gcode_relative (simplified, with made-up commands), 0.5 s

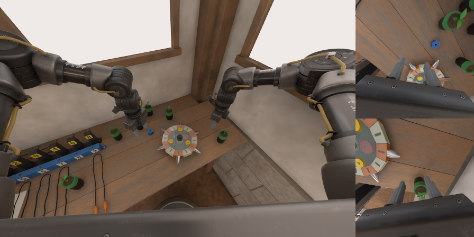R 541 -242 973, 0 0 -100, 77 -63 0, 50. L 483 170 1013, 0 0 -100, 89 -46 0, 50. Base. Head -3 50. Camera 127 -2 1521, 64 -3 -77, -5 -100 0

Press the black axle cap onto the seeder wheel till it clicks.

T2 G91 G1 X-0.3 Y5.3 Z-0.1 A-0.2 B-0.1 C0.5 S49.6
